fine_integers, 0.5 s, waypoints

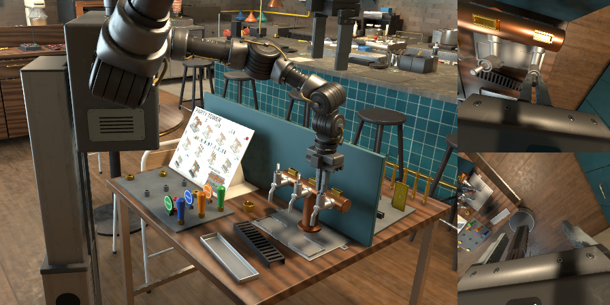R 436 -340 690, 0 0 -100, 0 -100 0, 110. L 622 94 219, 0 0 -100, 47 -88 0, 9. Base. Camera 140 -1113 817, 14 92 -36, 99 -15 2
43573,-34020,69033,-31414,-1,3,11000,62188,9395,21931,30461,7621,21,878,0,0,0

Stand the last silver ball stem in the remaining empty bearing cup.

43572,-34035,69028,-31412,-3,-2,11000,62140,9410,21718,30465,7623,25,2178,-11,2,-5
